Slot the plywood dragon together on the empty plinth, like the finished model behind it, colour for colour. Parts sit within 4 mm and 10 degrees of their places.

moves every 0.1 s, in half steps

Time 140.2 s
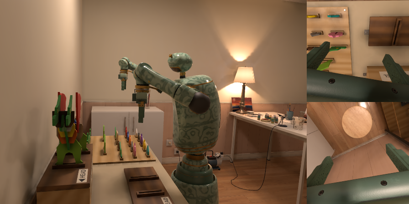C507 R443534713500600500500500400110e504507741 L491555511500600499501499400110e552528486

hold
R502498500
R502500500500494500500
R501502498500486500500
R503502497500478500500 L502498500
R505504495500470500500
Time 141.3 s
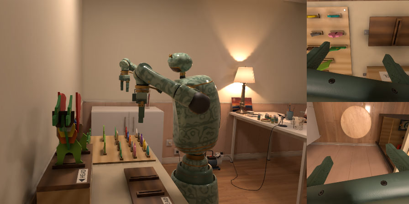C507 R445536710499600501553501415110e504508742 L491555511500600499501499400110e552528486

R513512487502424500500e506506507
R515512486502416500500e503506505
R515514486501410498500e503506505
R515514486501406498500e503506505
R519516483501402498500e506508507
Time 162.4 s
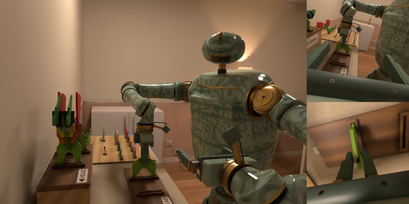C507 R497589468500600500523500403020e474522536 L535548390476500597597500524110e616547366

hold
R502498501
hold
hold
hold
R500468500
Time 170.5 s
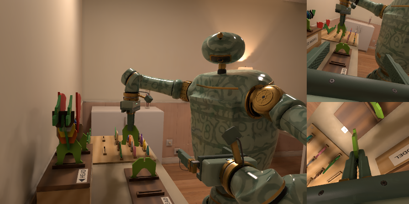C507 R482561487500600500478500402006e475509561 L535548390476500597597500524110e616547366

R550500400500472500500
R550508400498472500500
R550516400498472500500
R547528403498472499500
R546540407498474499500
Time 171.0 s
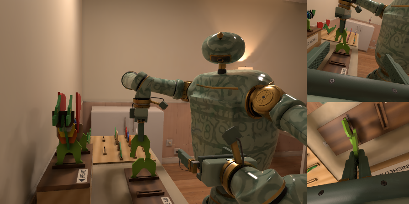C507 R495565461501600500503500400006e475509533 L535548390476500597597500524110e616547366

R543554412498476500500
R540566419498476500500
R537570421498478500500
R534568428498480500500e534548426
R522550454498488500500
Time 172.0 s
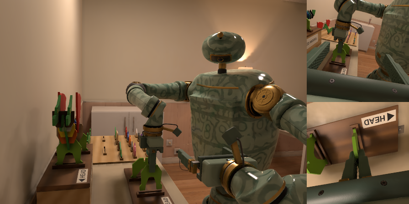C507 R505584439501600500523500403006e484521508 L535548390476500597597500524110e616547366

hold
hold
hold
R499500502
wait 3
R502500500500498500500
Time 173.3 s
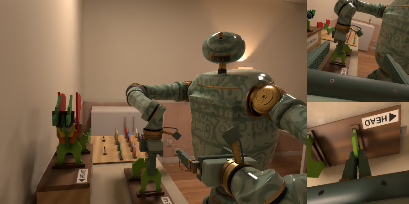C507 R505587440501600499524499403006e483523509 L535548390476500597597500524110e616547366

R500512500
R500512500
R500508502
hold
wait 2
R500502500
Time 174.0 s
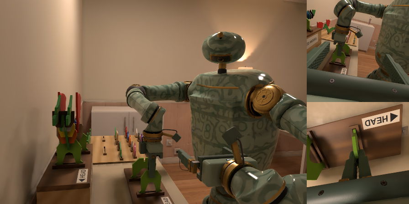C507 R505589439501600499524499403006e483524509 L535548390476500597597500524110e616547366

R500500500500500500514
hold
hold
R502498501
hold
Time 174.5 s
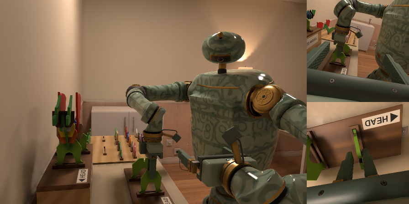C507 R505589440501600499524499403020e483524509 L535548390476500597597500524110e616547366

hold
R500498500
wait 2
R500468500
R497440507500502500500
R481444541500514500500
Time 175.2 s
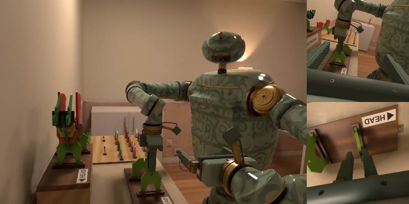C507 R504581441501600499522499403020e483520509 L535548390476500597597500524110e616547366

R461468579500526500500
R449484598502534500500e459498598
R448490601502536500508e465504603
R447494599502536500500
R443498598502536500500
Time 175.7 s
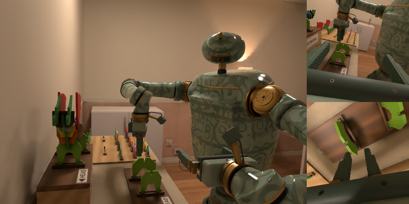C507 R491578465500600499492499400028e474518534 L535548390476500597597500524110e616547366

R441502598502536500500
R441504596500534500500
R438506595500534500500
R438508595502534500500
R438508593502534500500
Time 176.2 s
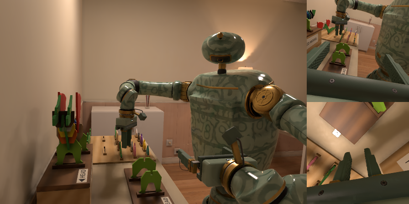C507 R475579491501600499462499408028e474519561 L535548390476500597597500524110e616547366

R436506593502534500500
R435506591502534500500
R433506590502534501500
R432506588500532502500
R431506588500532502500
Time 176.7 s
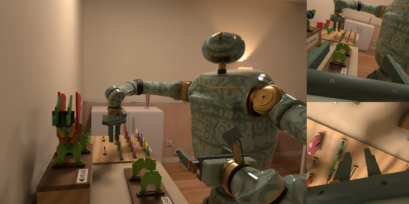C507 R457581514500600499436499423028e481520581 L535548390476500597597500524110e616547366

R430508586500532500500
R430508586502534500500
R430506585502532501500
R428506585500532502500
R425508583500532502500
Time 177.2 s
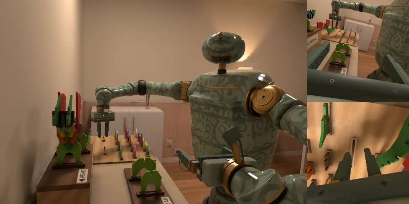C507 R438583537500600499416500446028e486521591 L535548390476500597597500524110e616547366

R425510582500532500500
R424516580502530500500
R424520578502530501500
R425526575500530502500
R430528570500528502500
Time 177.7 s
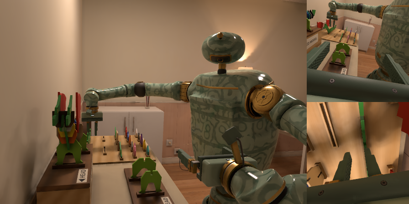C507 R419589558501600499404501472028e485523589 L535548390476500597597500524110e616547366

R455522544500518502500
R480512513
R498504499
hold
hold
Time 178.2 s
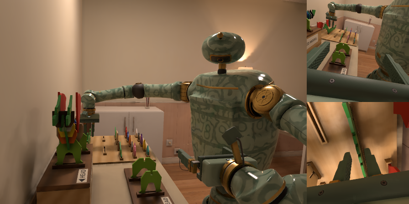C507 R415591562500600499403500477028e483525585 L535548390476500597597500524110e616547366

hold
hold
hold
R501498498
hold
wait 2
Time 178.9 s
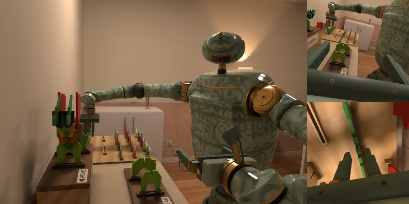C507 R415591561500600499403500477028e483525585 L535548390476500597597500524110e616547366

R500514500
R500526500
R502530500500498500500
R502526500
R500518500
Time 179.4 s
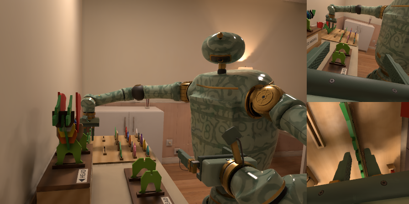C507 R415597561500600499403500476028e482528584 L535548390476500597597500524110e616547366

R500510500
hold
hold
R500498502500500500472
hold
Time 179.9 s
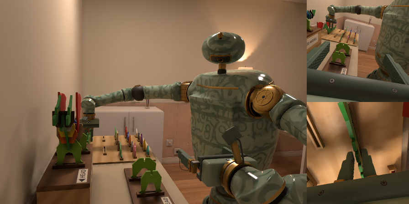C507 R415598561500600499403500476005e482528584 L535548390476500597597500524110e616547366

hold
hold
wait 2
R502476500
R507454494
R534454469
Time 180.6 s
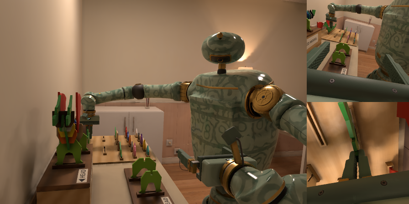C507 R416592560500600499403500476006e483526585 L535548390476500597597500524110e616547366

R564466442
R578472428
R581474425
R581474425
R581474425
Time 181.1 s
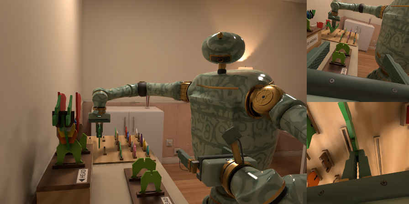C507 R436585541500600500403499476006e487523592 L535548390476500597597500524110e616547366

R581474423
R578476420
R575476418
R575476418
R575476417
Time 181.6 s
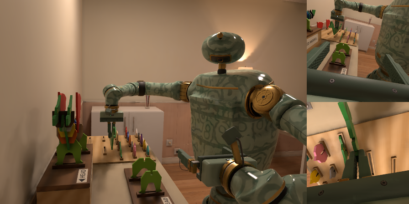C507 R455579521500600500403500476006e485522589 L535548390476500597597500524110e616547366

R574476415
R572476415
R570476415
R568478414
R566478413
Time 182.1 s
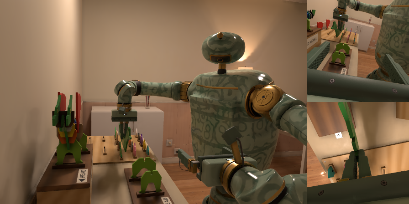C507 R474574498500600500403500476006e477521573 L535548390476500597597500524110e616547366

R565480411
R563482411
R563488409500500500500
R560492408
R558496406
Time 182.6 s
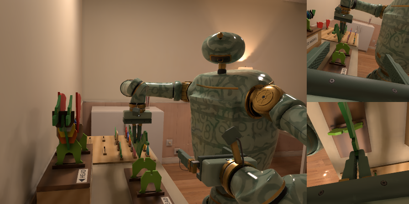C507 R490570474500600501403500476006e473520547 L535548390476500597597500524110e616547366

R557500404
R557502404
R553504411
R532508443
R511512479
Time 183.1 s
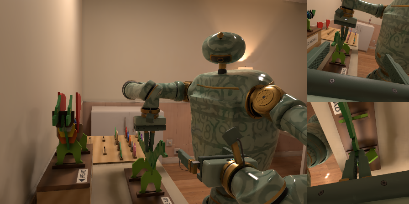C507 R502572453500600500403500476006e477520522 L536549390476500597597500524110e616547366

hold
hold
hold
hold
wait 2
R499500502
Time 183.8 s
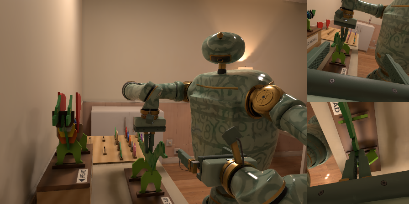C507 R501572454501600500403500476006e477521522 L535548390476500597597500524110e616547366

hold
hold
R500498502
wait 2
R500500502496502501500
R500502502492502500500
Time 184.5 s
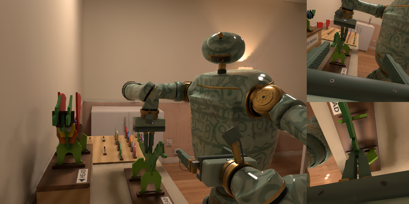C507 R501573454500600499403500477006e477521523 L535548390476500597597500524110e616547366

R501506504489500498500
R499508504489500496500
R501512504491500498500
R501514504496500499500
R500516502
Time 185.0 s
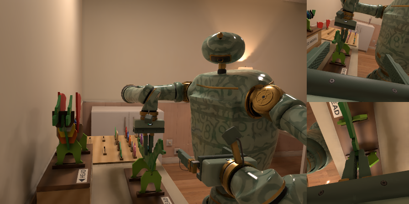C507 R501575455502600491403500477006e476525528 L535548390476500597597500524110e616547366

R502516500
R501514496502500500500
R503512493504500501500
R503512493509500502500
R503512495509500504500
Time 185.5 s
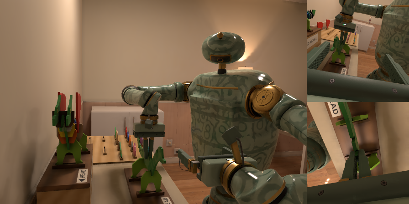C507 R501578454501600496403500477006e476526525 L535548390476500597597500524110e616547366

R501508498507500503500
hold
hold
hold
R502502500498500499500
R500496500496500499500
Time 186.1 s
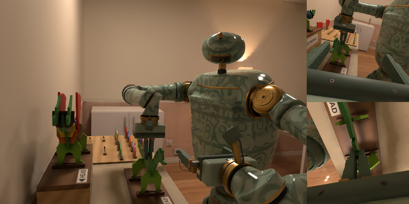C507 R501578454500600498403500477006e477525523 L535548390476500597597500524110e616547366

R500494500496500499500
hold
hold
hold
R502496500500500500500
R502494500502500501500
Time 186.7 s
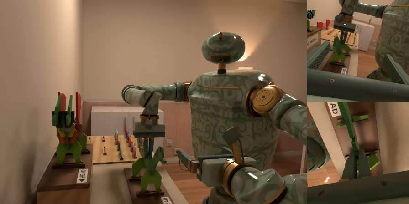C507 R501578454501600497403500477006e477525524 L535548390476500597597500524110e616547366

hold
R502498500502500500500
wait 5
R502498500
hold
hold
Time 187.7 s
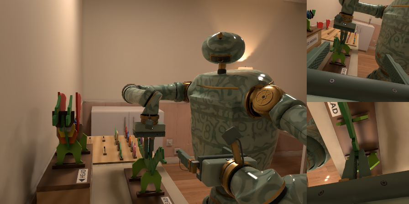C507 R501577453500600498403500477006e477524523 L535548390476500597597500524110e616547366

R501498504
R501498506500498500500
hold
R501500504
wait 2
R499500506502500500500
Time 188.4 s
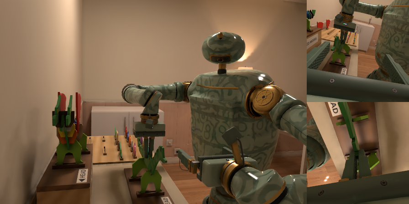C507 R501577454500600498403500476006e477524523 L535548390476500597597500524110e616547366

hold
R499500506
hold
hold
hold
R501500504
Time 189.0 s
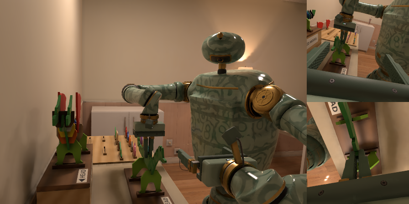C507 R501577455500600498403500476006e477524524 L535548390476500597597500524110e616547366

hold
R501500504
hold
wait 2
R501500504
hold
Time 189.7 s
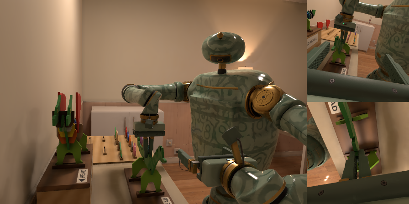C507 R501577455500600498403500476006e476524524 L535548390476500597597500524110e616547366

hold
hold
R501502504498500499500
R499504504495500497500
R499504506493500496500
R499504506491500496500
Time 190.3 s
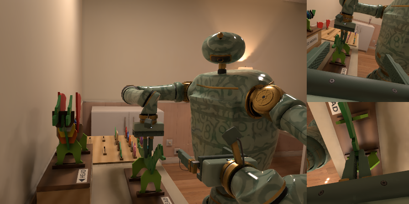C507 R501578456502600494403501476006e476526527 L535548390476500597597500524110e616547366

R501504504
hold
hold
R500502502
R500498502500502500500
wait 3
R502498500500500502500
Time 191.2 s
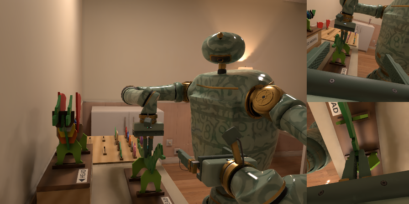C507 R501578456502600492403500477006e475527529 L535548390476500597597500524110e616547366

R503498495
R503498495
hold
R502498500
hold
R502498500
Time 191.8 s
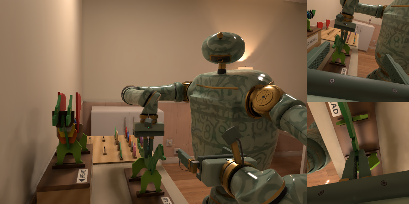C507 R501578455502600492403500477006e476526527 L535548390476500597597500524110e616547366

R503498495
R503498493
hold
R501498498
hold
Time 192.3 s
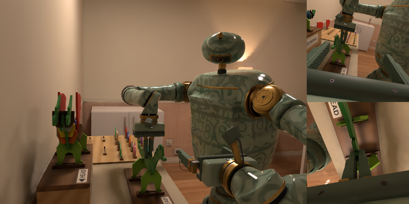C507 R501578454502600493403500477006e476526526 L535548390476500597597500524110e616547366

hold
hold
R501498498
hold
hold
hold
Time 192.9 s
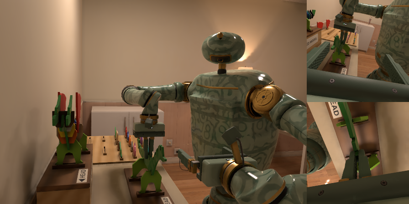C507 R501578454502600493403500477006e476526526 L535548390476500597597500524110e616547366

R501506498504500501500
R501512496509500502500
hold
hold
hold
